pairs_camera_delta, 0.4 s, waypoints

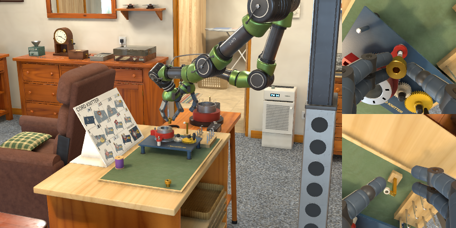R 84 -26 2429, 2 96 27, 97 -9 25, 31, tips 0 -25 145, 12 24 146, -12 24 146. L -4 19 2262, -6 97 26, 96 -2 27, 17, tips 0 16 145, 12 -17 146, -12 -18 147. Base. Camera 795, -1 -96 -28

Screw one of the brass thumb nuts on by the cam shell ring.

R: position x=+0 y=+0 z=+0 thumb thumb_x=+0 thumb_y=+0 thumb_z=+0 index index_x=+0 index_y=+0 index_z=+0 middle middle_x=+0 middle_y=+0 middle_z=+0 | L: position x=+1 y=+4 z=+2 rotation rx=+0.2 ry=+0.2 rz=+0.1 grip=-15 thumb thumb_x=+0 thumb_y=-12 thumb_z=-5 index index_x=+0 index_y=+8 index_z=-3 middle middle_x=+0 middle_y=+9 middle_z=-3 | base forward=+0 left=+1 turn_left=+0.0
